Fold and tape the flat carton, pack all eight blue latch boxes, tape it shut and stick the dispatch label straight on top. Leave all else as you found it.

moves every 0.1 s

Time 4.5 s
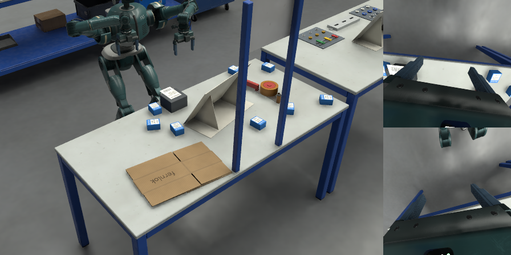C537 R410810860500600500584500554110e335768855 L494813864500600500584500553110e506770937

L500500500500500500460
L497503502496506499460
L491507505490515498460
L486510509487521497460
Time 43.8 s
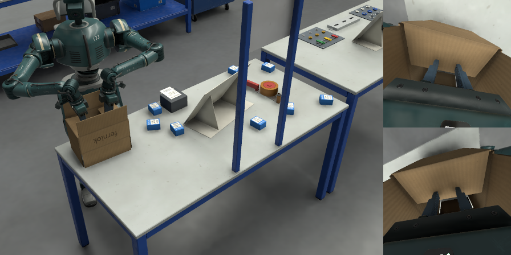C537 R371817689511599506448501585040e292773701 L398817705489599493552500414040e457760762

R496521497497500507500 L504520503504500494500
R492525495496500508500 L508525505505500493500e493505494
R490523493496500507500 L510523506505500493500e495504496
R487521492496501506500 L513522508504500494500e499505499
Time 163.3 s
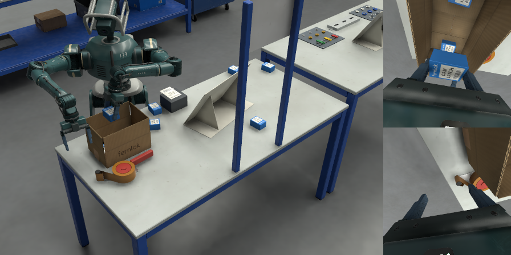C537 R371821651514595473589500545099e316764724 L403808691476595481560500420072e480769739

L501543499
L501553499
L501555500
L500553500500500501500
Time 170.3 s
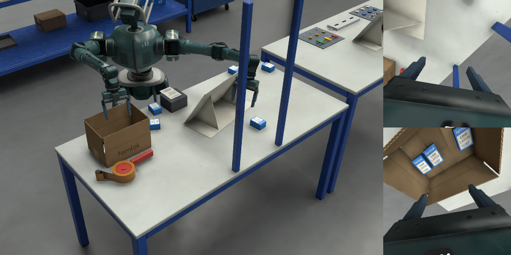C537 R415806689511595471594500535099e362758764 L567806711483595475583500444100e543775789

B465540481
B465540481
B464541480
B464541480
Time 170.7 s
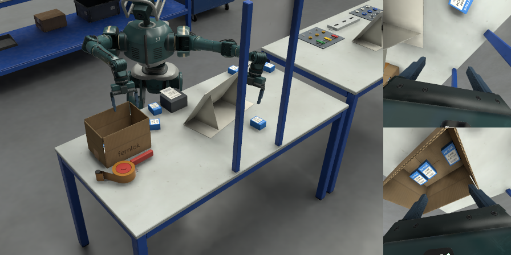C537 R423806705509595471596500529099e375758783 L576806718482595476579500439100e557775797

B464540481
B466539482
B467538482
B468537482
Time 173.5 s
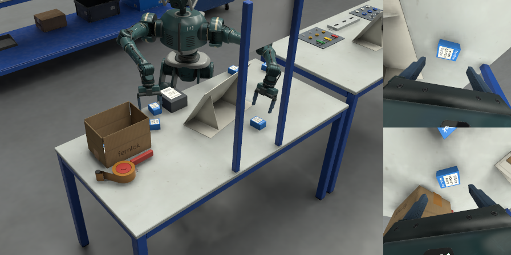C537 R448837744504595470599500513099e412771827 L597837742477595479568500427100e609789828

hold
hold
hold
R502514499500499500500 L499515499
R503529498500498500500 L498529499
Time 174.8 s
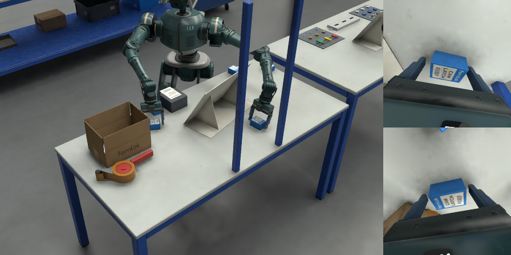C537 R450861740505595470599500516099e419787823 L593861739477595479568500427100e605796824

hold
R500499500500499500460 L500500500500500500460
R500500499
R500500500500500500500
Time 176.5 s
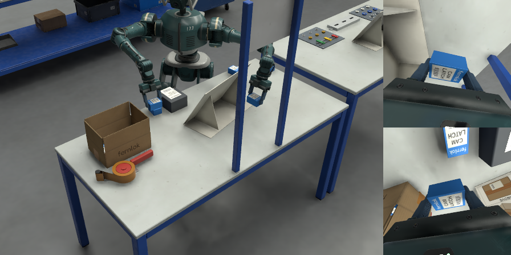C537 R453834756517595474582501557071e401769832 L586823746477595480565500424071e610785829

R507465536501469500500e479487516 L477440513500504500500
R506465536500468500500e481490515 L477441514500504500500
R506465536500468500500e484491514 L476442515501504501500
R506465537500468500500e487491512 L474442515501504501500e489477491
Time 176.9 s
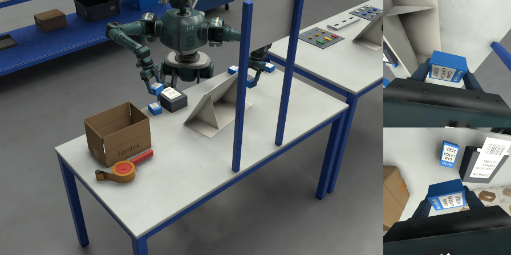C537 R455819771527595485548501588071e393764839 L577798752475595481560500420071e608778827

R506465537500468500500e490491511 L473443516500504500500e488476491
R506464537500468500500e493491509 L472444517500504500500e486476491
R505465536501469500500e496492507 L470448519500505500500e484475492
R505468534501470500500e498492506 L466451520500505500500e485468497
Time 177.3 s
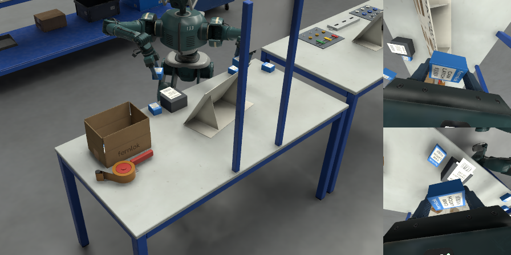C537 R458804787531595498504501600071e389761843 L565774759474595483555500417071e602768824

R502479522500481500500 L461458523500506500500e487464504
R501492509 L457464526500506500500e487467505
L453474529500507500500e488474505
L450484531500508500500e489481502
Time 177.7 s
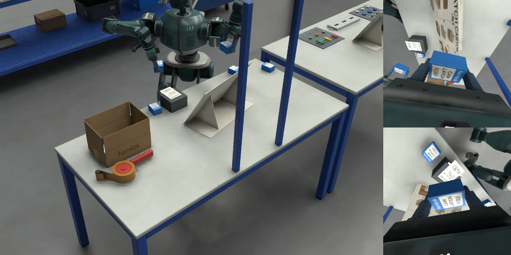C537 R458799792530595503488500599071e389759844 L547759770473595485547500412071e596754825

L448493533500508500500e489488498
R500499500 L445499534500509501500e488491495
L446506533501509501500e488493494
L447511532501508501500e486493493
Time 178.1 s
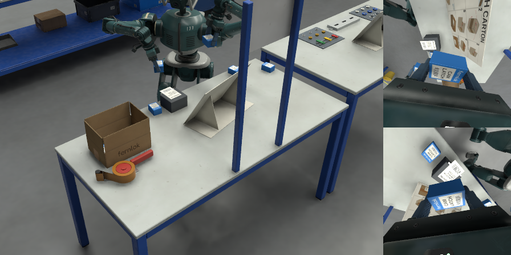C537 R458799792531595503488500599071e389759844 L524758785472595489536500407071e591749824

L448519532500508501500
L449525531500508501500
L452531529500508501500
L454534528500507501500
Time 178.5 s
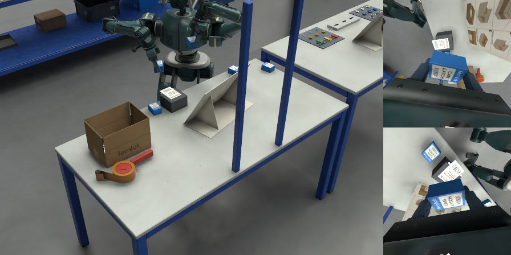C537 R458799792530595503488500599071e389759844 L503768798470595492526499403071e585748820

L456538527501507500500
L457541526501507500500
L458543525500507501500
L461541524500506501500
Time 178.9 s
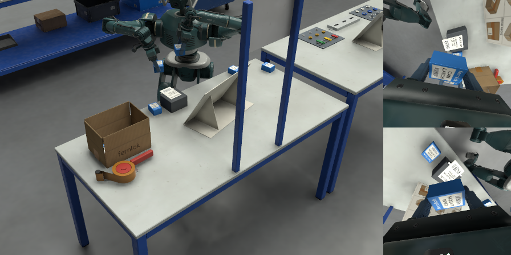C537 R458799792530595503488500599071e389759844 L485785810470595495516500401071e574750813

L476526515500504501500
L491509505
L499500500
hold
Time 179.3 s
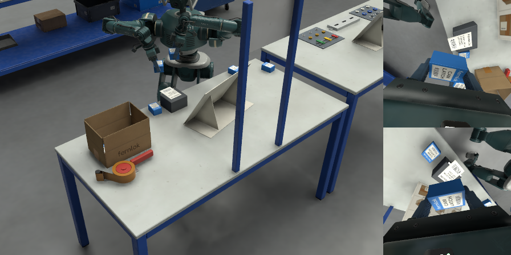C537 R458799792530595503488500599071e389759844 L479792814470595496513500401071e569751811

hold
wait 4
B501499501
B505495504
B511489508
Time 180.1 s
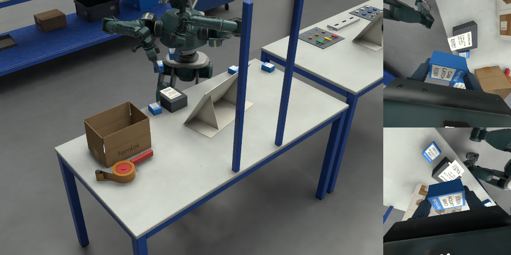C537 R458799792530595503487500599071e389759843 L478792813469595496513500401071e569751811

L499500499 B517483513
B522479517
B526474520
B530470523
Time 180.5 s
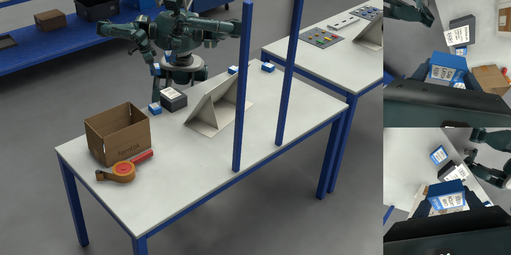C537 R453799783530595505483500598071e381759831 L472792805470595494518500402071e563751807

B533468525
B535466527
B536465528
B537464529
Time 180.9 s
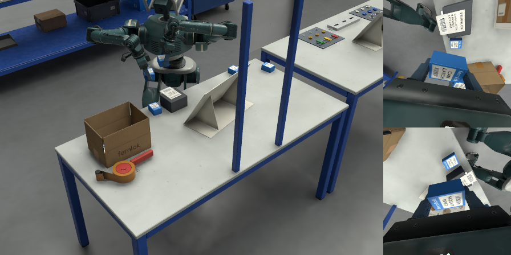C537 R445799768530595507475500597071e370759811 L463792792470595492525500403071e553751801

B536465528
B535466527
B532469525
B528473522
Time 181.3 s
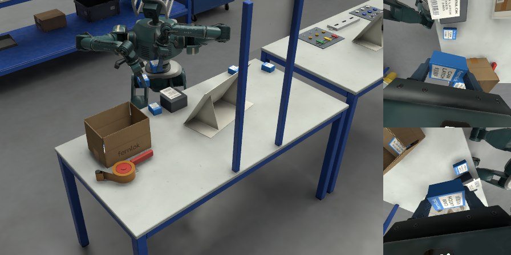C537 R439799753529595510467500594071e361759789 L454792778471595490533500406071e544751794

B524477518
B519481515
B513486511
B508491507
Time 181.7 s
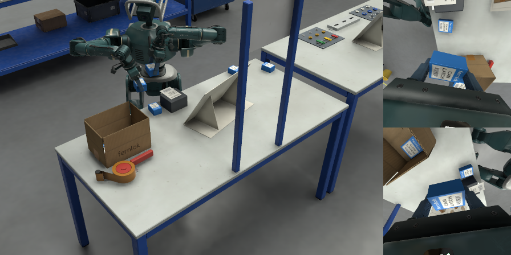C537 R436799744529595511463500593071e356759776 L450792769472595489537500407071e539751790

hold
B502497502
B504493504
B508487508
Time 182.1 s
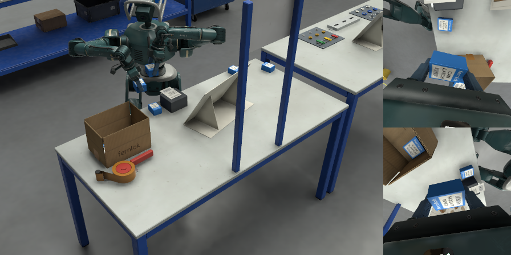C537 R435799742528595511462500592071e355759774 L450792768472595488538500408071e537751789

B511481511
B514477513
B516474516
B518470518
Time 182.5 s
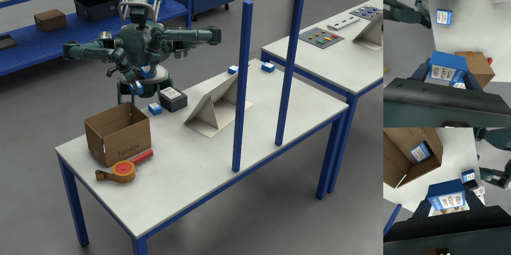C537 R431799736528595512458500591071e349759764 L444792762472595487542500409071e531751787

B520467520
B521465521
B522464522
B522463523
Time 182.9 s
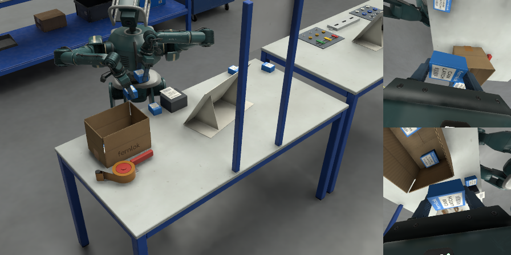C537 R424799725527595514453500588071e341759749 L436792753473595485547500412071e521751783

B523463523
B523463522
B522465521
L500500500 B520466521
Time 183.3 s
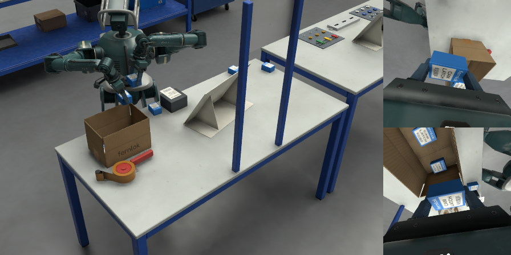C537 R419799715526595516448500585071e334759732 L428792743474595484552500415071e511751777

B519468520
B517472518
B515475515
B513479512
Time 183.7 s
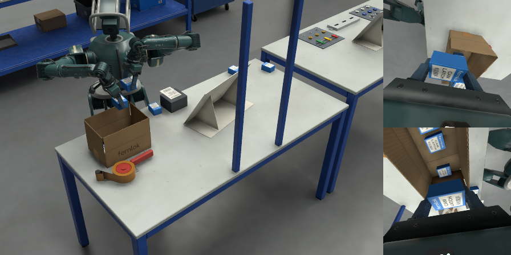C537 R414799704525595517443500582071e329759718 L422792732475595482558500418071e503751773

B510484510
B507489507
B504493504
hold
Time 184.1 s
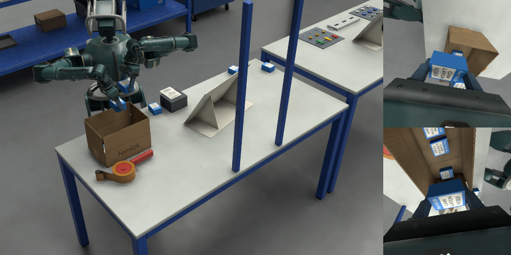C537 R412799700525595518441500581071e327759711 L419792728475595482559500420071e500751770

hold
hold
hold
hold
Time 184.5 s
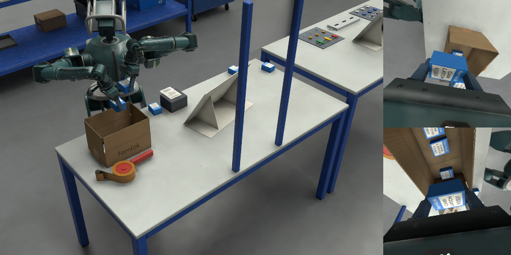C537 R412799700525595518441500581071e326759711 L419792728475595482559500420071e500751770

R502520500
R505541500
R506552499e501520493
R505551499e502519494
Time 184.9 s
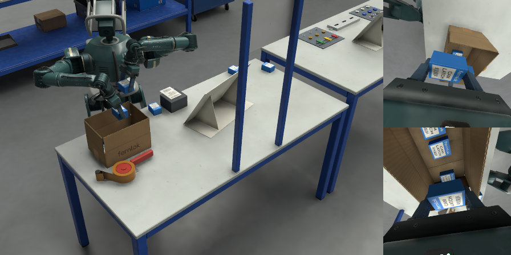C537 R414813700525595518441500581071e327765709 L419792728475595482559500420071e500751770

R503550500e501521494
R501550500e500521495
R499549500
R499548501
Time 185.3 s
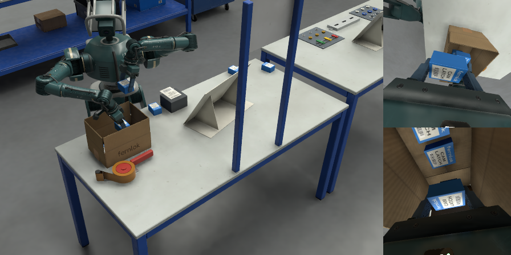C537 R414835700525595518441500581071e327774707 L419792728475595482559500420071e500751770

R500542500500500500500
R500537500e505517497
R500529500e505513498
R499524500e502510499
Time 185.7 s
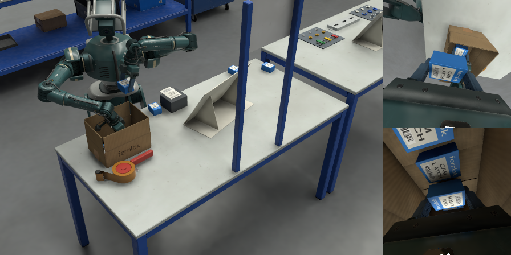C537 R414851700525595518441500580071e329782706 L419792728475595482559500420071e500751770

R499520500e503510499
R500516500500500500516e503508499
R500509500e501503500
R500503500
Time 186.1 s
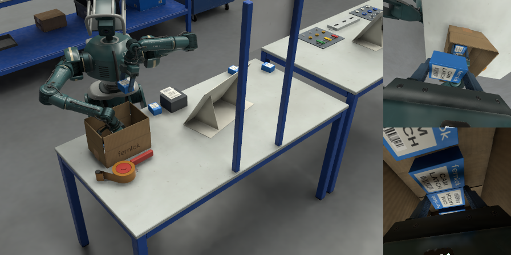C537 R414858700525595518441500581082e330785705 L419792728475595482559500420071e500751770

hold
hold
hold
hold
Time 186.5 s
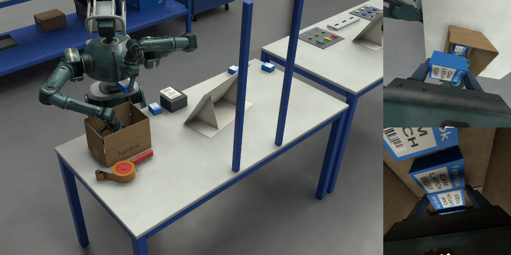C537 R414858700525595518441500581087e329785705 L419792728475595482559500420071e500752770

R500477500
R500454500
R501442500e495474503
R500444500e496473504
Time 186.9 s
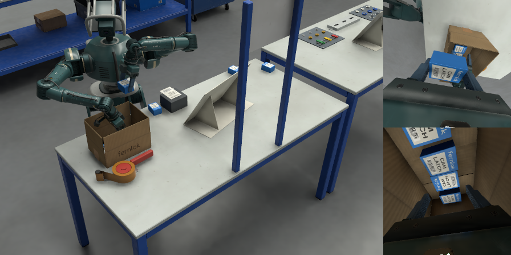C537 R414840700525595518441500581087e328778706 L419792728475595482559500420071e500752770

R500444500e498472505
R500444500e500476505
R499444500500503500500e498477506
R496444501501507500512e495475508
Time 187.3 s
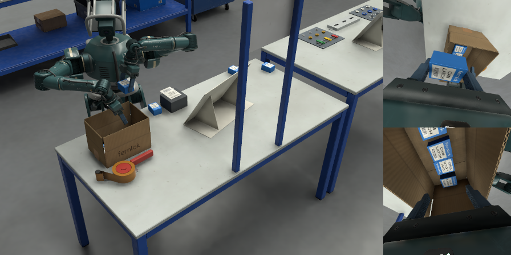C537 R414816700525595517443500582087e327767709 L419792728475595482559500420071e500751770

R491444502501514500500e489473511
R488444502500520500500e485472514
R484445503500526500500e481472517
R481446504501530500500e480472519
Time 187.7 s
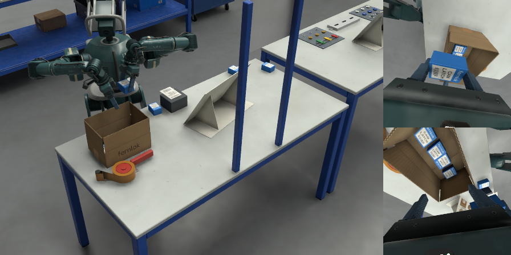C537 R408792701530595508473500596099e321755714 L419792728475595482559500420071e500752770

R479449504501532500500e480474520
R479453503501532500500e482475521
R479458503501532500500e485477522
R478462504500532500500
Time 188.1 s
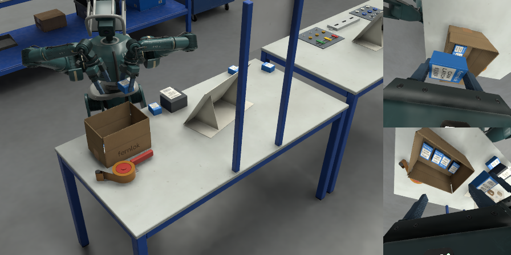C537 R399773702531595494520500598099e313745724 L419792728475595482559500420071e500751770

R477468504500533500500
R477473504501533500500
R477480503501533500500e490485519
R477485503501533501500e491485520 L498501496
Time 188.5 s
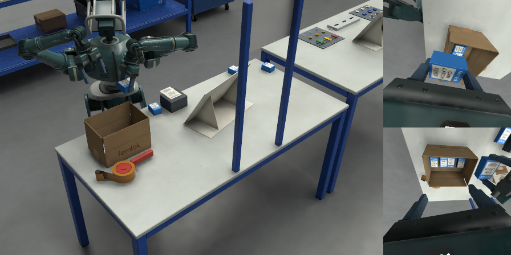C537 R389762704524595480564500577099e308738732 L419792728475595482559500420071e500751770

R477490504501532501500e491488518 L486507477
R477494504501533500500e491491517 L473514456
R476499504500533500500 L465518445
R476500505500533500500 L464519444
